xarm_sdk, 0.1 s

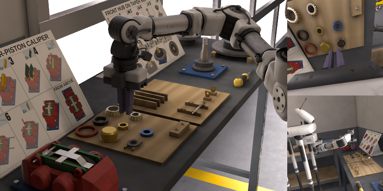R 667 122 993, 0 1 -100, -99 -11 0, 11. Base. Camera -45 1046 1536, 53 -75 -40, -82 -58 0
arm.set_servo_cartesian([667.4, 121.8, 992.7, 179.9, 0.3, -83.8])
arm.set_gripper_position(82)
base.move(0.0, 0.0, 0.0)

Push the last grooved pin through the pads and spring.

arm.set_servo_cartesian([655.5, 57.2, 988.7, 180.0, 0.3, -83.8])
arm.set_gripper_position(116)
